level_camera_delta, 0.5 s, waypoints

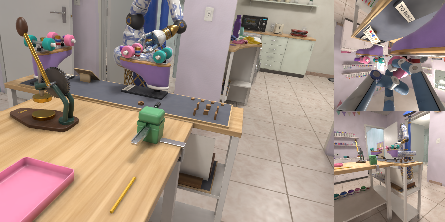R -116 249 1405, -79 46 -39, 22 -39 -90, 24, tips 0 29 102, 15 7 148, -14 7 148. Base. Camera 1246, 4 39 92, 100 -10 0

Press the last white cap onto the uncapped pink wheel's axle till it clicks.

R500500497500500500485t500500500i487500495m508500496 B500500500
